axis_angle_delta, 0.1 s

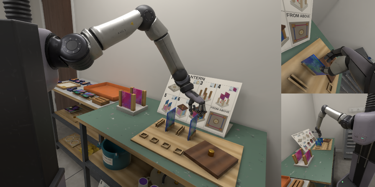R 165 -656 133, 0 -1 -100, -65 -76 0, 23, tips 12 22 104, 20 57 105, 5 57 105, -9 34 56. Base. Camera -489 -349 438, 95 -6 -31, -5 -100 4

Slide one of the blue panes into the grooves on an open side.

position: 0.0 0.0 -1.6; rotation: 0.51 0.65 0.56 0.8; gripper: 2.2; thumb: 0.0 0.0 0.0; index: 0.0 0.0 0.0; middle: 0.0 0.0 0.0; ring: 0.0 0.0 0.0
base: 0.0 0.0 0.0
